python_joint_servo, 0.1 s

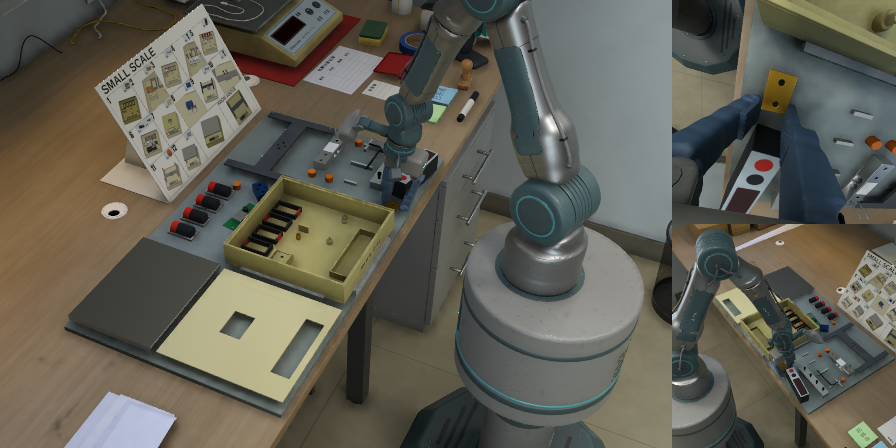R joints 19 22 137 9 15 61, 403 -118 24, 12 0 -99, 99 2 12, 29. Torso joints 69. Base. Camera -149 1273 1259, 33 -67 -66, -89 -45 1
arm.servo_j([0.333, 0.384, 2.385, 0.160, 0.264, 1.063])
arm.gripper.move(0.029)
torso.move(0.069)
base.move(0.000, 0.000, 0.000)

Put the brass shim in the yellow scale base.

arm.servo_j([0.332, 0.366, 2.384, 0.148, 0.281, 1.076])
arm.gripper.move(0.000)
